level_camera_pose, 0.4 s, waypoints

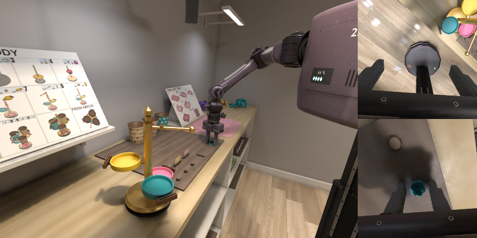R 202 421 954, 0 100 0, 72 0 -69, 38. L 25 -78 287, 0 100 0, -12 0 99, 110. Base. Camera 443, 1 29 96, 100 -4 0
R551605489500600500572500431038 L506481322500600500488500599110 B500500500

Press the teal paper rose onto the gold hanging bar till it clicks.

R551605488500600501573501431028
